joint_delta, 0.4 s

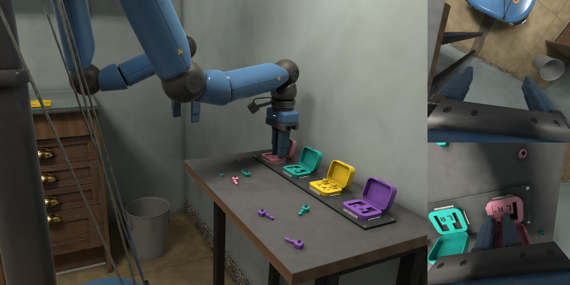R joints -5 19 77 0 -97 13, 554 -172 37, 0 0 -100, 13 99 0, 19. L joints -14 -2 116 0 -114 25, 400 136 95, 0 0 -100, -19 98 0, 94. Torso joints 726. Base. Camera -99 -914 358, 48 83 -29, 87 -50 1

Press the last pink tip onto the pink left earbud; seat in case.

R451421629500451370503 B500500500
